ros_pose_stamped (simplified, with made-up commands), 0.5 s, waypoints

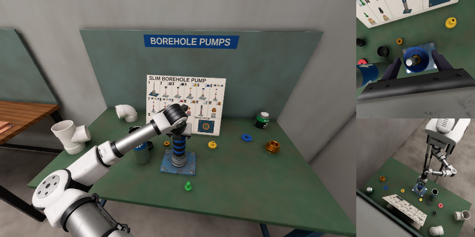R 730 44 199, 50 -2 -86, -5 -100 -1, 80. Base. Head 5 36. Camera 257 8 647, 81 7 -59, 9 -100 0
pose: {position: {x: 0.7296, y: 0.0445, z: 0.1994}, orientation: {x: 0.965, y: -0.025, z: 0.260, w: 0.003}}
gripper: {position: 0.0803}
base: {forward: 0.0000, left: 0.0000, turn_left: 0.000}
head: {pan: 0.088, tilt: 0.630}

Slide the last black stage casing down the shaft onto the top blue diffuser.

pose: {position: {x: 0.7285, y: 0.0429, z: 0.3693}, orientation: {x: 0.965, y: -0.025, z: 0.260, w: 0.003}}
base: {forward: -0.0002, left: 0.0001, turn_left: 0.000}
